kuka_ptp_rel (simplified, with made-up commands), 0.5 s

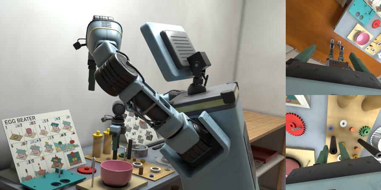R joints 110 62 -104 81 92 -77 19, 519 -463 922, 0 0 -100, 0 -100 0, 34. L joints 151 31 -89 88 -53 112 -116, 406 160 1332, 0 0 -100, 0 -100 0, 110. Torso joints 464. Base. Camera -104 1510 1544, 24 -96 -16, -96 -26 9

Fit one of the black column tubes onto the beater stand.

R: PTP_REL {A1 -0.20, A2 -0.06, A3 0.00, A4 -0.16, A5 -0.01, A6 0.17, A7 -0.10}
R: GRIP(2.7)
L: PTP_REL {A1 -0.01, A2 -0.06, A3 -0.01, A4 -0.05, A5 0.00, A6 0.00, A7 0.00}
